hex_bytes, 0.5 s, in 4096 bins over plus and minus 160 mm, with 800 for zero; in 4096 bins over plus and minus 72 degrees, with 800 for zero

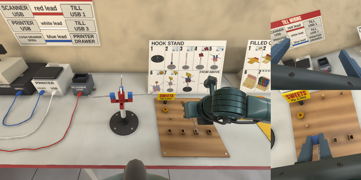R 209 396 311, 0 84 54, 100 -1 1, 15. L -362 95 275, 18 7 98, 88 44 -19, 110. Base. Head 0 42. Camera 541, 0 67 74, 100 0 0

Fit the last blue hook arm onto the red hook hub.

9A32BC65E8198017E4FFF800800800800800800000800800800800800
